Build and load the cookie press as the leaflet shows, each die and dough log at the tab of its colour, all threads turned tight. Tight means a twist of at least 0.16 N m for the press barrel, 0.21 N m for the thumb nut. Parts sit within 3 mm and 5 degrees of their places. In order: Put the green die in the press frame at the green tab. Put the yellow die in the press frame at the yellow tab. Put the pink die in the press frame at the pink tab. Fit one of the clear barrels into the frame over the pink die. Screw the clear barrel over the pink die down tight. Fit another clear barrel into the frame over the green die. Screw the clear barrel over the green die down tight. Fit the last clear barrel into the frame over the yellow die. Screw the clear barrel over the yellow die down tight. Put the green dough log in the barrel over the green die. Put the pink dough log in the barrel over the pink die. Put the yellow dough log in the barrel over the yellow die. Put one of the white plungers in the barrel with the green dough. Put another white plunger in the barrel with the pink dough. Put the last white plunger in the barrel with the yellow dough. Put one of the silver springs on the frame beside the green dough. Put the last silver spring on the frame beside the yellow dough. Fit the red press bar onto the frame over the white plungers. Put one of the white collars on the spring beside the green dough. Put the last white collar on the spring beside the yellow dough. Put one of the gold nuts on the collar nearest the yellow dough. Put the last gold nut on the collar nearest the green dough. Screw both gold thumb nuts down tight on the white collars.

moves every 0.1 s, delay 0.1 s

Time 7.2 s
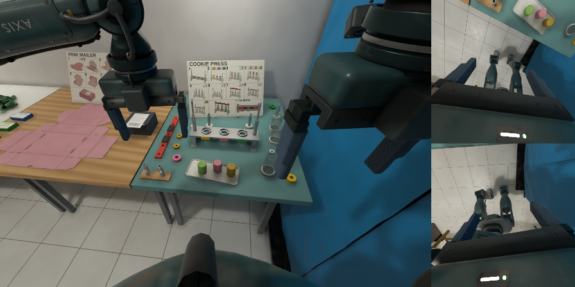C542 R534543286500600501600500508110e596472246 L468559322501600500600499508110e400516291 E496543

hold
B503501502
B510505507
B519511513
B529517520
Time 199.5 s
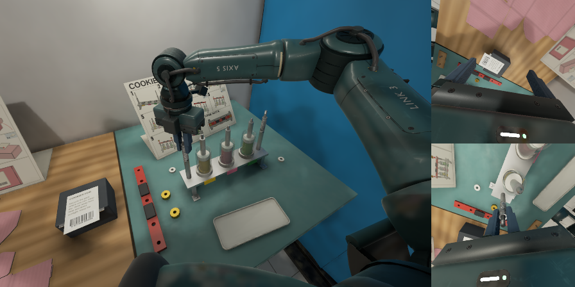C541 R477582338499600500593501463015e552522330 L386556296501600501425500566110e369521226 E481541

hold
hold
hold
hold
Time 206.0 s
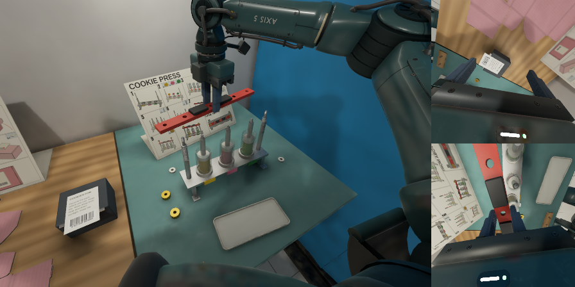C541 R497559358498600505561505421030e567514326 L386556296501600501425500566110e369521226 E481541

R517516496500505500500
R507520499
R502516500
R500510500
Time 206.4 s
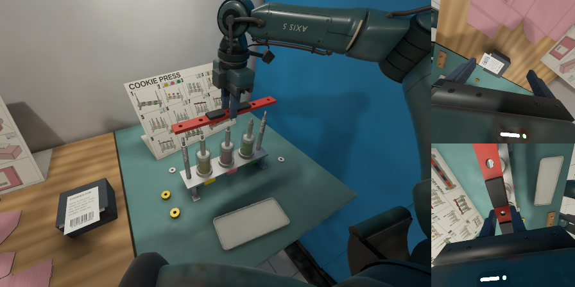C541 R507564356498600505550505413030e577516323 L386556296501600501425500566110e369521226 E481541

R499507500
R499504500
R500502499
hold
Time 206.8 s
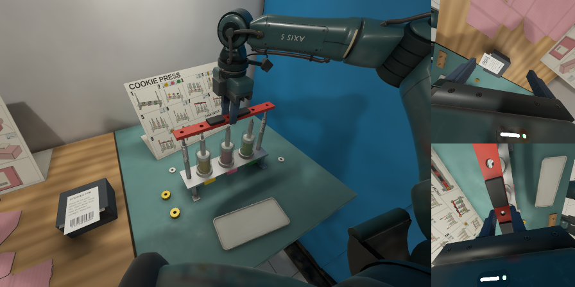C541 R507568356498600505550505413030e577518324 L386556296501600501425500566110e369521226 E481541

hold
hold
hold
R500499500
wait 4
R500501500498501499500
R500503500497501499500
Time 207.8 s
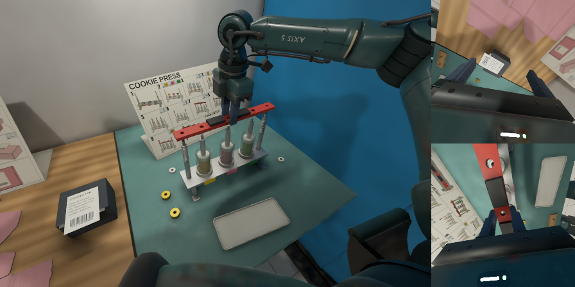C541 R507569356498600505550505413030e578518324 L386556296501600501425500566110e369521226 E481541

R500505500498501499500
R500507500
R500512500
R500516500500500500500
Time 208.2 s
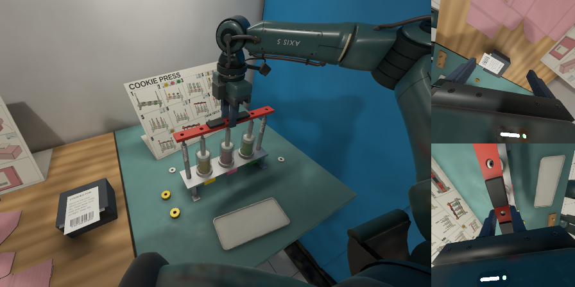C541 R507572356499600502549502413030e576519325 L386556296501600501425500566110e369521226 E481541

R500513500
R500507500
hold
hold
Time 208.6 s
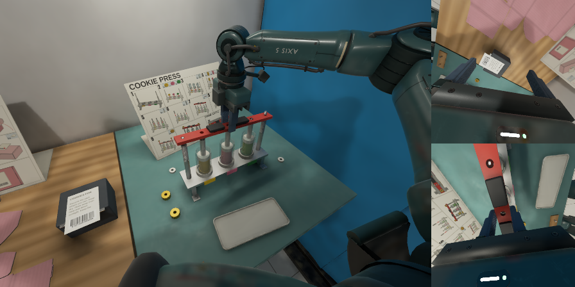C541 R507575356499600502549502413030e577521325 L386556296501600501425500566110e369521226 E481541

R500491500
R500478500
R500479500501500498500
R500490500502500496500
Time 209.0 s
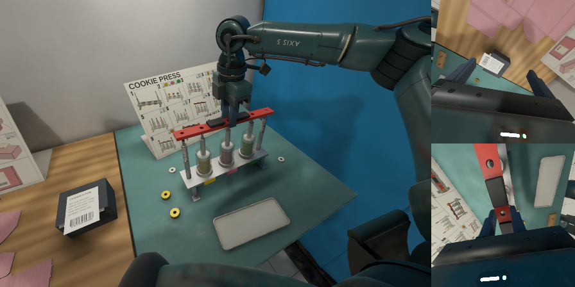C541 R507569356500600502549502413030e576519325 L386556296501600501425500566110e369521225 E481541

R500498500502500497500
Re499496499
R500499500
hold
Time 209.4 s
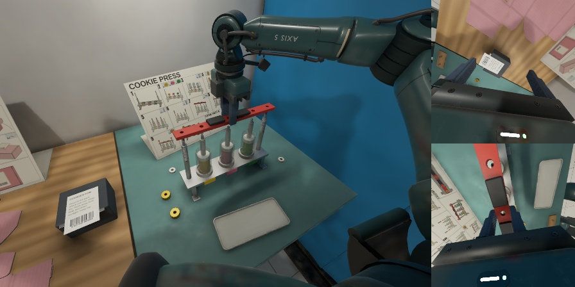C541 R507569356503600504549502413030e575517325 L386556296501600501425500566110e369521226 E481541

hold
R500501500
R501503499500500499500
R501505499
R500507500
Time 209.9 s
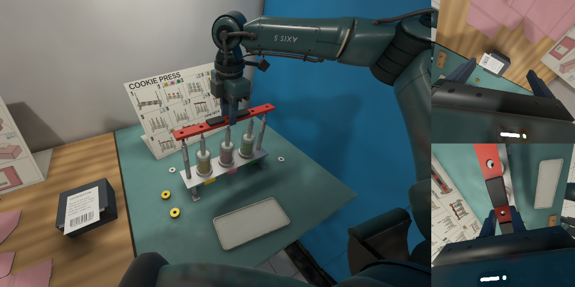C541 R507569356503600504549502413030e575517325 L386556296501600501425500566110e369521226 E481541

R500512500
R500515500
R500513500
R500507500
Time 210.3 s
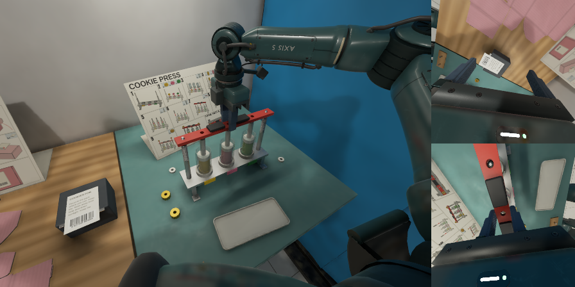C541 R507575356504600504549502413030e575520325 L386556296501600501425500566110e369521226 E481541

hold
hold
R500500500
hold
R500501500500500500510
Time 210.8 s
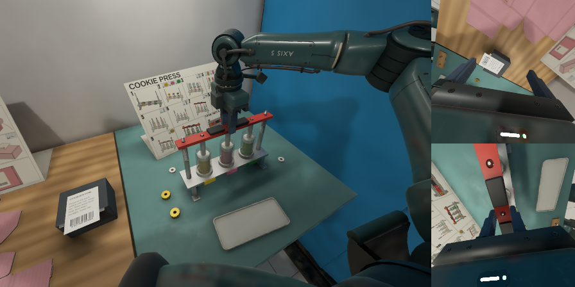C541 R507577356504600504549502413030e575520325 L386556296501600501425500566110e369521226 E481541

R500501500500500500509
hold
hold
R500498500
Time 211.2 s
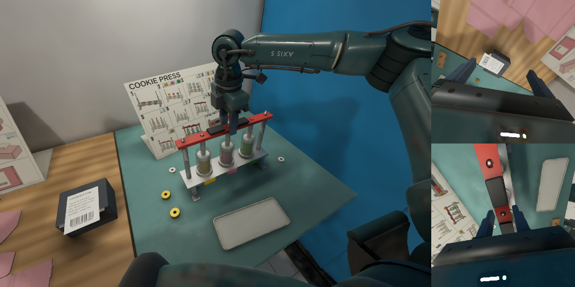C541 R507577356504600504549502413039e575521325 L386556296501600501425500566110e369521226 E481541

R500491500
R502483500
R514477504500498500500
R528476509499495501500
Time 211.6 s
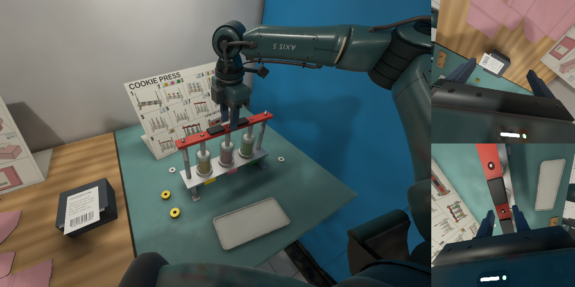C541 R508572356504600504549502413039e575519325 L386556296501600501425500566110e369521226 E481541

R540483512499494501500e527497488
R546492513499493501500e530501486
R547496514499493501500
R547497514499493500500
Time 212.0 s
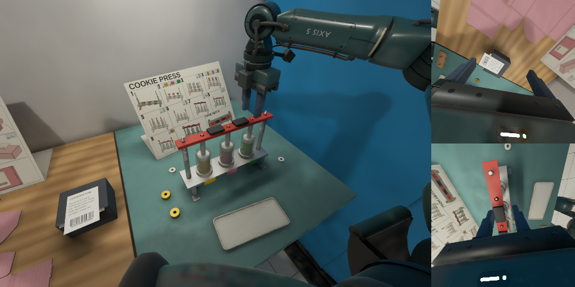C541 R526565362502600503558502418039e586518320 L386556296501600501425500566110e369521226 E481541

R547498513499493500500
R547502512499493501500
R543515511500493501500
R538528510500493500500
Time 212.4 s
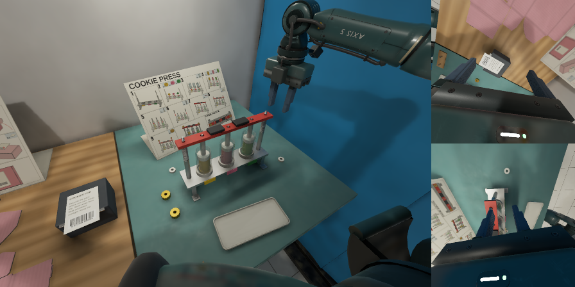C541 R546565368500600502566501425039e597522315 L386556296501600501425500566110e369521226 E481541

R529538507499493500500
R521543505500493500500e510512494
R515547504500494500500
R511548503500495500500
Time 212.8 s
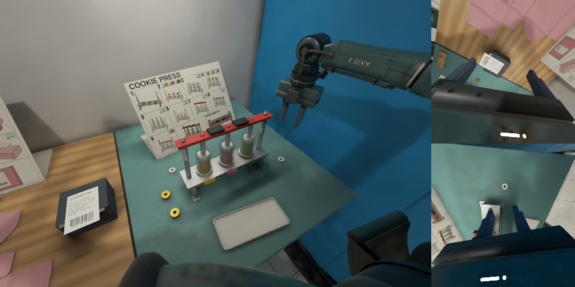C541 R558583371500600502574501432039e604529311 L386556296501600501425500566110e369521226 E481541

R509550502
R507549501
R504549501
R503548501
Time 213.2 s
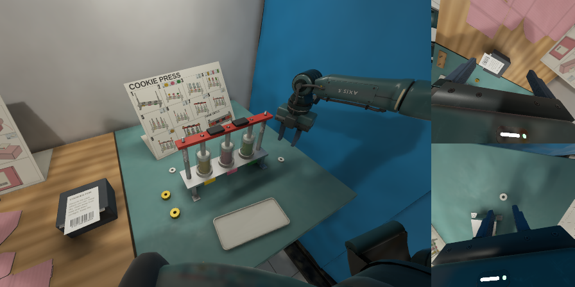C541 R561605372500600501576501435039e604535311 L386556296501600501425500566110e369521226 E481541

R502539500
R501529500e496506504
R500516500
hold
